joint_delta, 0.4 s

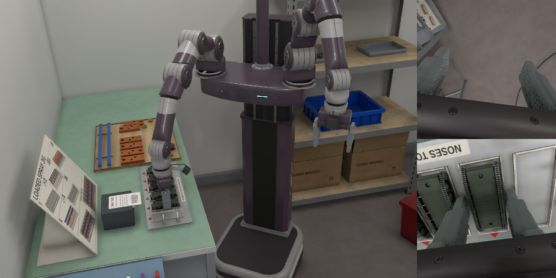R joints -1 67 39 40 0 35 56, 529 -177 30, -1 0 -100, 81 59 -1, 50. L joints 32 26 11 110 0 33 -32, 375 384 292, 0 0 -100, 0 100 0, 94. Torso joints 850. Base. Camera 1686 585 1031, -79 -39 -48, -42 91 -5

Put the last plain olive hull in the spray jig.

R500449516531500504500500 B500500500
